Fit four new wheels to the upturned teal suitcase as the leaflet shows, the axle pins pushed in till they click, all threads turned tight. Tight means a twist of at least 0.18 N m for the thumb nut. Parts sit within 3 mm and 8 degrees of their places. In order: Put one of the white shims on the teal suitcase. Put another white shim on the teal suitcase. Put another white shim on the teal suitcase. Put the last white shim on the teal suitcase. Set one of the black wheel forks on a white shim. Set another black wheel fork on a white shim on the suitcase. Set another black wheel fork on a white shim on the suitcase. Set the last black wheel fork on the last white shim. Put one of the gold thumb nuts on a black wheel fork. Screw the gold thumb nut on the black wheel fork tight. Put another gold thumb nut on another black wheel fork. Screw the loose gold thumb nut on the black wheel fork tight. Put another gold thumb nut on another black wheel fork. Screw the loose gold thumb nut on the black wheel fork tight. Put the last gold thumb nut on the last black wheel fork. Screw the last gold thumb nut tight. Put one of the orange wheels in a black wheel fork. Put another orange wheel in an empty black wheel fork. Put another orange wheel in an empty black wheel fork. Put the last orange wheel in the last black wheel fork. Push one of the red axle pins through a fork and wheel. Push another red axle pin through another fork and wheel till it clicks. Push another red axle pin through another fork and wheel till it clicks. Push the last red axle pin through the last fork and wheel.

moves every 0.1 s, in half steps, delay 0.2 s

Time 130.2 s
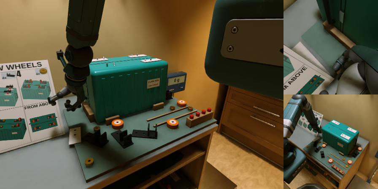C524 R426569375428565475535564568032t516514609i516579609m506543574e492440344

R508496499531444492500m500500501
R509496501533444491500
R511496501533446491500
R511496501533446491500
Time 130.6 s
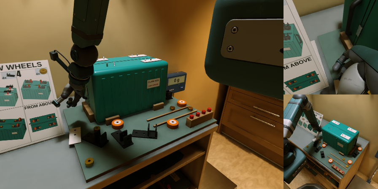C524 R428568375444575465505545589032t516514608i516579609m506544575e493439346

R511498501535446490500m500500499
R513500502534446488500
R513502502534448488500
R511502502536448488500
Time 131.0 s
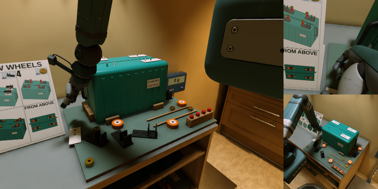C524 R431568375464587467470523593032t516514608i516579609m506544574e494438346

R513504500536448488500
R513506500538450487500
R513508502538450487500
R513510502540450487500
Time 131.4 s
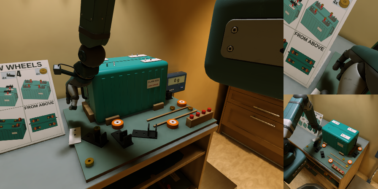C524 R435569376482597481439504579032t516514608i516579609m506544574e494438346

R513510502540450487500
R513514500539452485500
R511516502539452485500
R511520502541454484500
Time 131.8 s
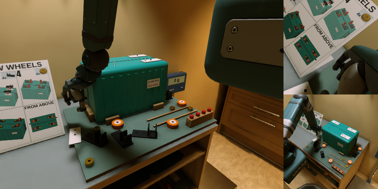C524 R438571378494600506414492551032t516514608i516579609m506544574e494439346

R510524503542454486500
R508528504540456487500
R504532505537460485500
R496540508532468487500
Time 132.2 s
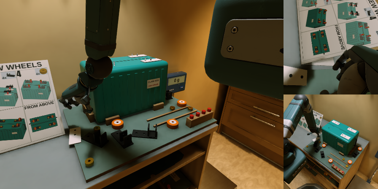C524 R440576380498594534402492517032t516514608i516579609m506544574e492444346

R491544510525476492500
R494530506513486496500
hold
hold
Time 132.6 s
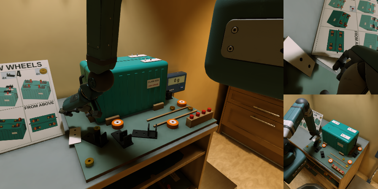C524 R439584382496585552400498495032t516514608i516579609m506544574e491453347

R500500500500500500500
R500500500
R501498496499500498500
R502494480496494487500
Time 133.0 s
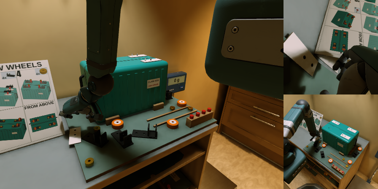C524 R439584382495585553400499494032t516514608i516579609m506544574e491453347

R503490465491488473500
R503488459489486468500
R506490460488486466500
R505492465488486466500
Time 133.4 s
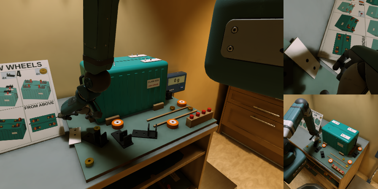C524 R440583377503587550401511488032t516514608i516579609m506544574e490448344

R506492466488486466500
R505494465487484467500
R505492465487484467500
R506492466487484468500
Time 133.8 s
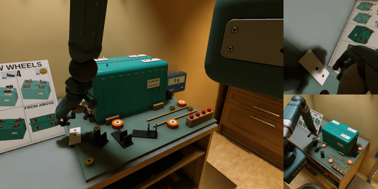C524 R442581369519588544409532475032t516514608i516579609m506544574e489444340

R506492468488484470500
R504494480491490480500
hold
hold
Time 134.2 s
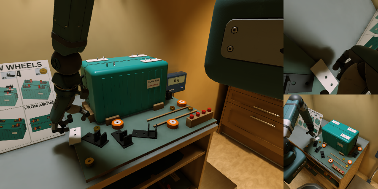C524 R444580363534585540421549462032t516514608i516580609m506544574e487444337

hold
R508514487500498500500
R515530476
R517538475501496502500
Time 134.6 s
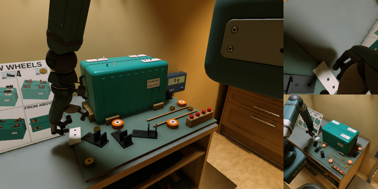C524 R444580362535585540422550462032t516514608i516580609m506544574e487445337

R513536481
R507528489
R503522497
R500518500
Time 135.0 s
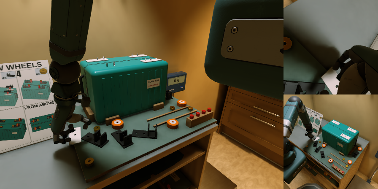C524 R447587357534585540423550460032t516514608i516580609m506544574e486449336

R499516503
R491510511500502500500
R484502520
R479498526500504500500
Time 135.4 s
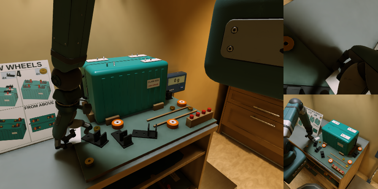C524 R447591358534585540423550460032t516514608i516580609m506544574e485453336

R480500528
R480500528500504500500
R482500527
R489500518500502500500
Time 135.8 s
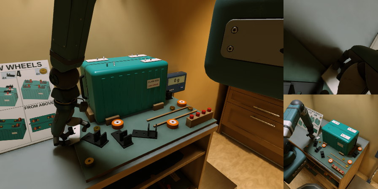C524 R442591363535585540422550462032t516514608i516579609m506544574e486456338

hold
hold
hold
R500496500
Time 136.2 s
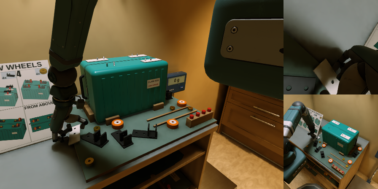C524 R440591366536585539422550463032t516514608i516579609m506544574e486457339

R500494500
R500492500
R502492499
R502488499
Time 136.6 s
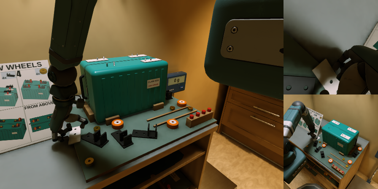C524 R440590366535585539422550463032t516514608i516579609m506544574e486456339

R500488500501500502500
R499488504506504513500
R498490507511506526500
R498492507513508532500
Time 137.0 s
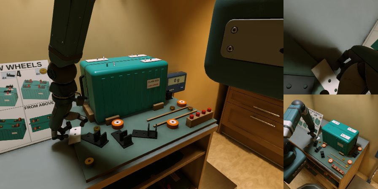C524 R440588366534585540421549463032t516514608i516579609m506544574e486453339

R496492508513506533500
R496494508513506533500
R496494508513506533500
R498494507513506533500
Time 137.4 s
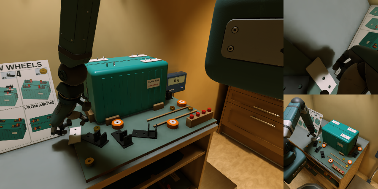C524 R439586368517587546410532472032t516514608i516579609m506544574e487449340

R499494509514506535500
R497496510514506535500
R496496508513506532500
R499498504507504521500
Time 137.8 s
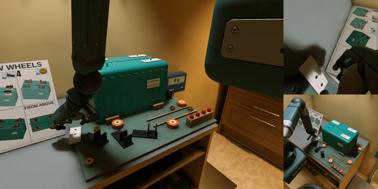C524 R437585370497584554403511478032t516514608i516579609m506544574e487451340

R499498503
hold
hold
R501520502504498501500
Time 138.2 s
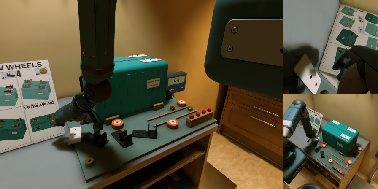C524 R437584371488581557402500481032t516514608i516579609m506544574e487453341

R499540504506496500500
R499542504
R501534502
R502526499
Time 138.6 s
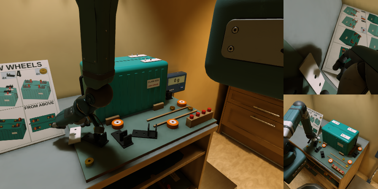C524 R437589371487580559402500479032t516514608i516579609m506544574e487460341

R500520500
R500512500
hold
hold
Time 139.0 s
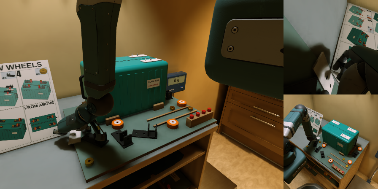C524 R437594372487579559402500479032t516514608i516579609m506544574e487464341

Rt501505499i501495499
hold
hold
Ri501495499
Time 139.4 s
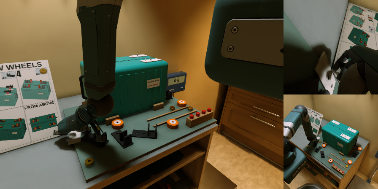C524 R437595372488579559402500479028t516517607i516576608m506544574e487464341

Rt501504500i501495500
Ri501495500
Rt501503499i500495500
Rt500499499i500499499
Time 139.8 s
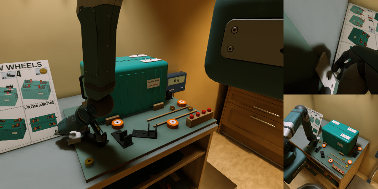C524 R437595372487579559402500479022t516521607i517571608m506544574e487464341

Rt500501499i500498499m500500498
Rt500501500m500500497
R500500500t500502500m500500497
Ri500497499m500500497
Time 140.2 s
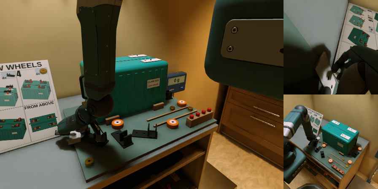C524 R437595371487579559402500479022t516520606i517570608m506544572e487464341

Rm500500497
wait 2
R498496501
R498490501
R500486500
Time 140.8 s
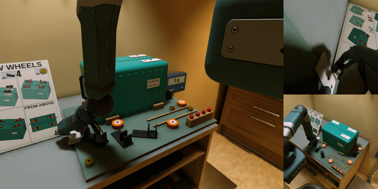C524 R437595371487579559402500479022t516521607i517570608m506544568e487464341

R500484500
R500482500
R500482500
hold
